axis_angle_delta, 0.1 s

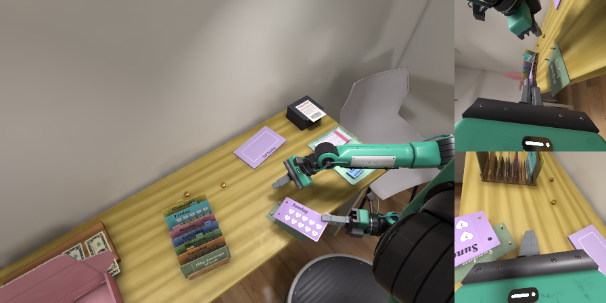R 490 70 74, 33 70 -64, 94 -18 29, 0. L 291 38 88, 72 69 -7, -3 -7 -100, 1. Base. Camera 134 478 983, 52 -31 -80, -59 -81 -6

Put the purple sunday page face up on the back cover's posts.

right position: 0.0 0.0 0.0
left position: -0.3 -1.1 -1.9; rotation: 0.55 0.58 -0.61 3.3; gripper: 0.0
